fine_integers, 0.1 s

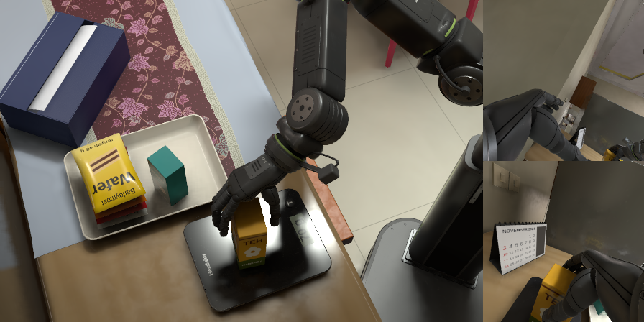R 490 -454 134, 39 12 -91, 60 -78 15, 70, tips 13 -2 105, 18 81 106, 3 80 105, -11 81 102, -23 82 89. L 400 72 271, 7 -99 -13, -93 -2 -37, 81, tips 13 10 103, 18 -89 104, 3 -89 105, -11 -90 102, -24 -88 86. Camera 867 -301 1024, -46 -20 -86, -40 92 0
49024,-45436,13422,28776,10270,6459,6985,1295,-202,10468,1756,8051,10565,321,8036,10521,-1057,8115,10231,-2310,8235,8871,40041,7227,27086,11497,-15747,14480,8060,1263,1028,10332,1775,-8898,10427,334,-8947,10526,-1057,-9014,10208,-2364,-8787,8575

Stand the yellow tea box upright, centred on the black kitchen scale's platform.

48963,-45384,14821,28773,10268,6462,7596,1295,-549,10468,1756,8395,10566,321,8417,10520,-1057,8463,10230,-2306,8426,8824,40037,7203,27090,11489,-15745,14488,8060,1263,1028,10332,1776,-8898,10428,334,-8947,10526,-1057,-9014,10208,-2364,-8787,8575
